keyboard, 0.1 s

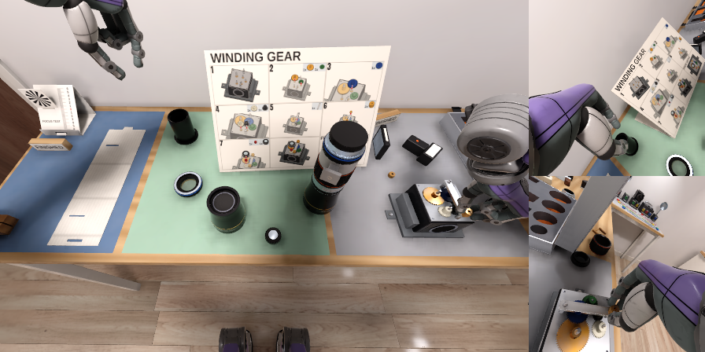R 411 407 183, 0 100 0, 92 0 -40, 8, tips 13 34 124, 24 56 125, 7 59 125, -10 43 56. L -220 200 343, 0 100 0, -50 0 -87, 11, tips 15 -28 124, 15 -65 126, 6 -44 74, -10 -40 66. Base. Head 0 57. Camera 524, 0 84 54, 100 0 0

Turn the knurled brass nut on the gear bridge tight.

R> q7 z2 thumb 0 -2 1 index 0 1 1 middle 0 2 0
